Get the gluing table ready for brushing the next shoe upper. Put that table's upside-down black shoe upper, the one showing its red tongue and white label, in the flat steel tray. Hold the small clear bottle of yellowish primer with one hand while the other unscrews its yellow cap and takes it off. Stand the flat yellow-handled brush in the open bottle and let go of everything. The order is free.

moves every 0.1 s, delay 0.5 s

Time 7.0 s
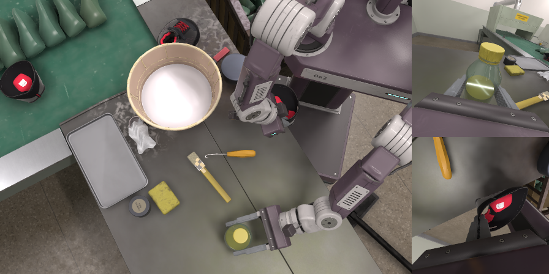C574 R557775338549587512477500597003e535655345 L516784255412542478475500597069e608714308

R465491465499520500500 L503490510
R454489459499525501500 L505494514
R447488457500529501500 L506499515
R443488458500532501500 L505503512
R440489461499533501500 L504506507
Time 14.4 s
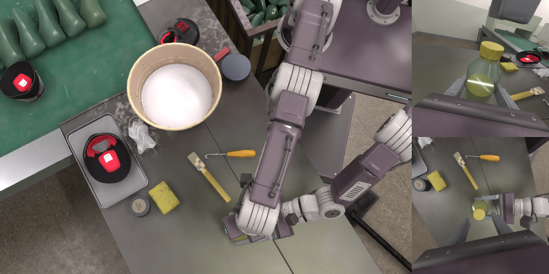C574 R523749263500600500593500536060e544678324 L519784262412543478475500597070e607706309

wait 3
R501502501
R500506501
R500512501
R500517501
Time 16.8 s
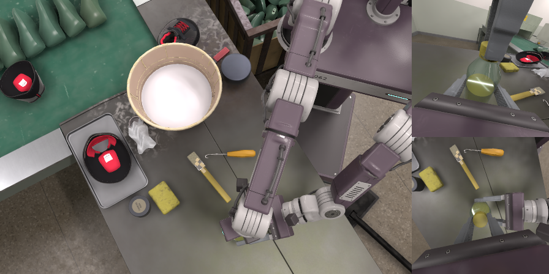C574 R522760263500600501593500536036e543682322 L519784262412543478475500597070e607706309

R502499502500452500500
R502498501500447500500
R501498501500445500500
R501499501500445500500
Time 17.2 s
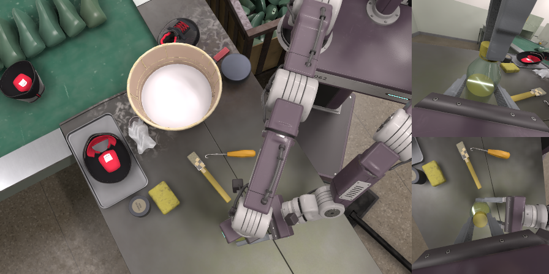C574 R522760263500600500586500550036e542682323 L519783262413543477474500597070e606706309

R501499501499445500500
R501499502499444500500
R501498501500444500500
R501498501500445501500
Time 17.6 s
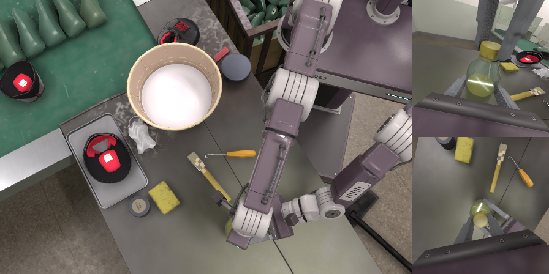C574 R522760263500600500533500594036e543682323 L519783262412543478475500597070e607706309

R502499501500445501500
R502499501499444500500
R501498501500444500500
R501498501500445501500
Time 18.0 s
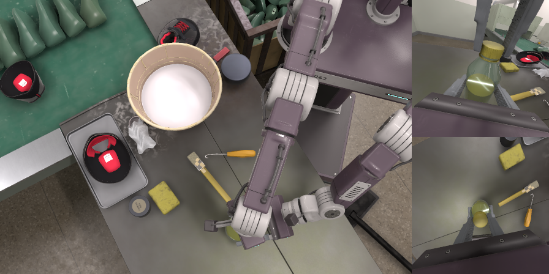C574 R522760263501600500454500589036e542682323 L519784262412543478475500597070e607706309

R501499501499445501500
R502499501499444500500
R501498501500444500500
R501498501500444501500
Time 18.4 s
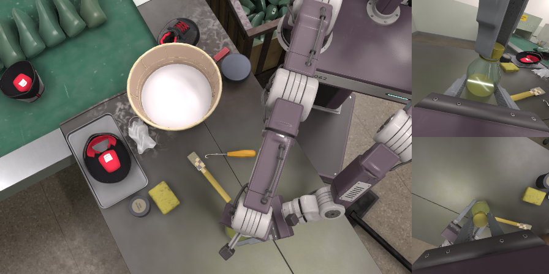C574 R522760263501600500404501528036e542682323 L519784262412543478475500597070e607706309

R501498501499445501500
R502498501499445500500
R502497501500445500500
R502497501500444500500
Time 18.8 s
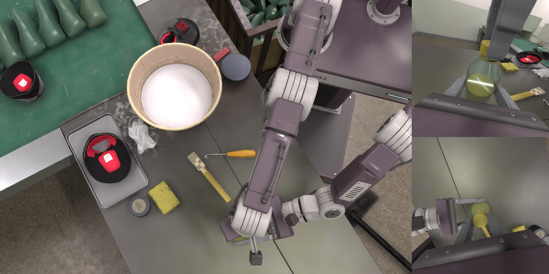C574 R522760263501600500414501449036e542682323 L519784262412543478475500597070e607706309

R501497501499444500500
R501497501499446500500
R501496501500455500500
R502497501500465500500
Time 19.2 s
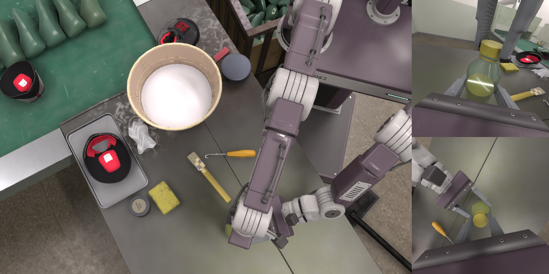C574 R522760263500600500477500403036e542682323 L519783262412542478475500597070e607706309

R502499501500476500500
R502499502500485500500
R501499502500492500500
hold
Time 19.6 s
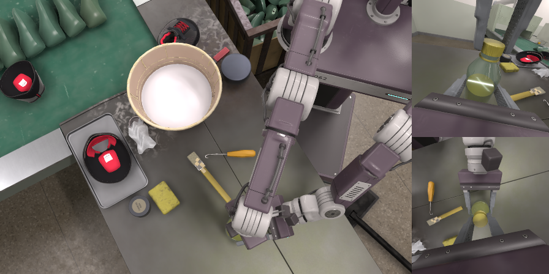C574 R522759263500600500553500415036e543681323 L519784262412543478475500597070e607706309

hold
hold
R502496502
R501492502500501500500
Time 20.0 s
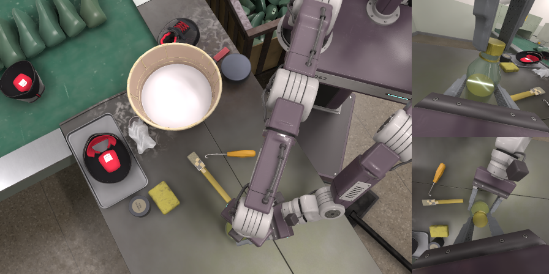C574 R522759263500600500577500436036e543682323 L519784262412543478475500597070e607706309

R499487502500503500500
R496484504499508500500
R489486508500517500500
R482490511500526500500
R476496515500535501500
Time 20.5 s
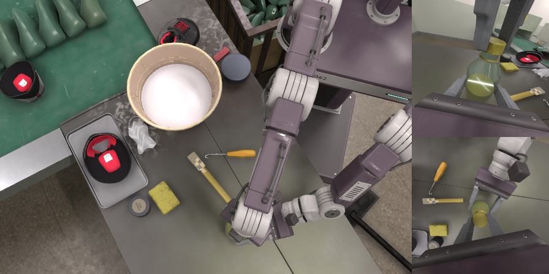C574 R522758263500600500578500437036e543682323 L519784262412543478475500597070e607706309

R473502517500542501500
R474509517501545500500
R476514515500545500500
R480519514500545501500
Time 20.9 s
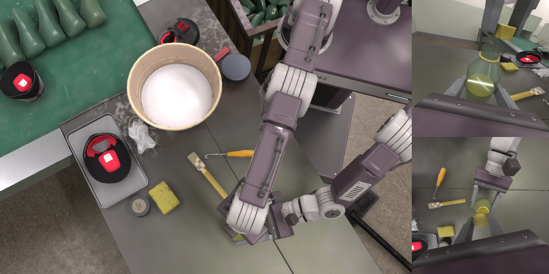C574 R518753264501600500565500424036e541679324 L519783262412543478475500597070e607706309

R483523513500545501500
R485525512500545501500
R487527511500545500500
R490528509500545500500
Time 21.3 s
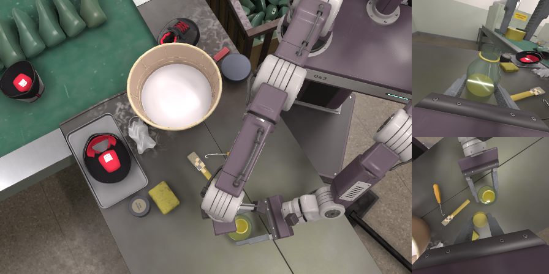C574 R507755271501600500510500400036e536678327 L519783262412543478475500597070e607706309

R494530507500545500500
R496530504500544501500
R498531503500541501500
R499530503500534501500
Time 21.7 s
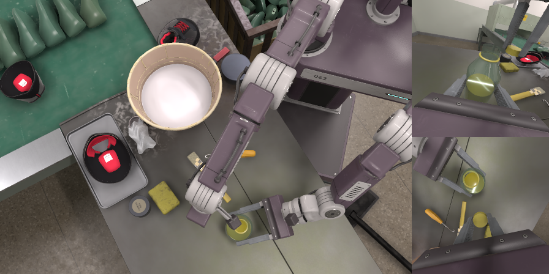C574 R499765276500600500446500416036e531680329 L519784262412543478475500597070e607706309

R500528503499525500500
R501524502499514500500
R501520502500506500500
R501514501
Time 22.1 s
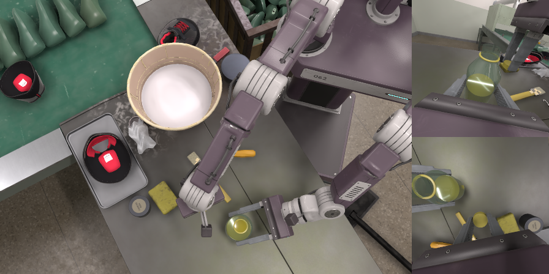C574 R496777278500600501409501458036e528686328 L519784262412543478475500597070e607706309

R501508501499501501514
R502503501499500501500
hold
hold
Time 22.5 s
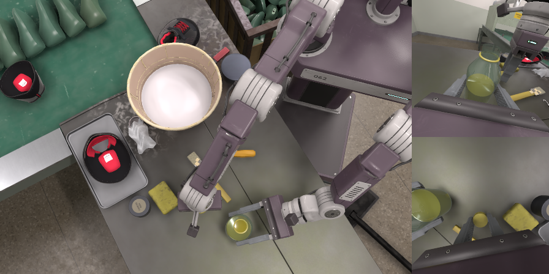C574 R495791278501600500400501496036e526694327 L519784262412543478475500597070e607706309

R501498501
hold
hold
hold
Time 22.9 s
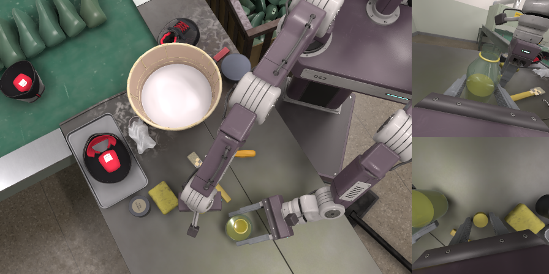C574 R495794278500600500400500497050e526697327 L519784262412543478475500597070e607706309

R501493501500501500500
R501487502500502500500
R502481505500509499500
R502478509500517498496
R502480514501527497500
R501484518502536497483
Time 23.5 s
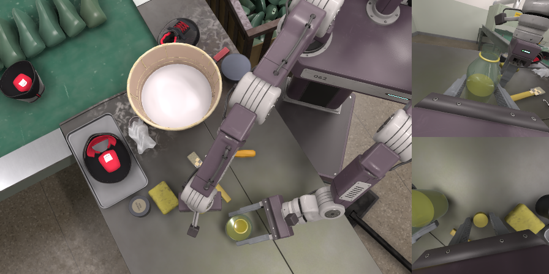C574 R495794278500600500400500497050e526697327 L519784262412543478475500597070e607706309

R502488520502541496500
R502490521502543496500
R502492521502544496500
R502493520502545496500
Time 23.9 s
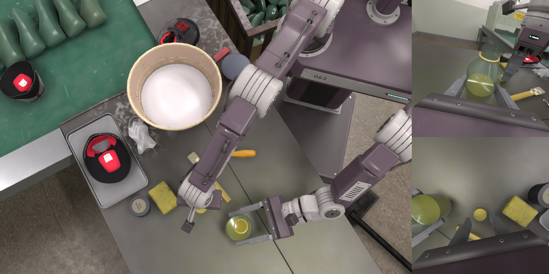C574 R495788280501600500401501510050e526690328 L519784262412543478475500597070e607706309

R502494520502544496500
R502495520501544496500
R501496520501544496500
R501497520502544496500
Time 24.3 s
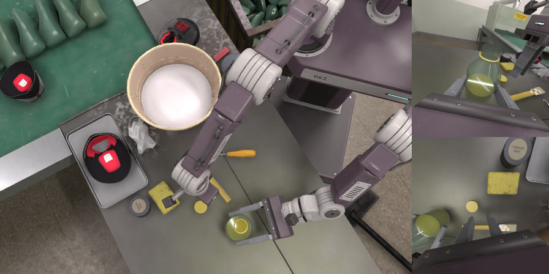C574 R495782289507600500427505568033e524682332 L519784262412543478475500597070e607706309

R501498520502544496500
R501500519502543496500
R501502519502541496500
R501504517501538497500
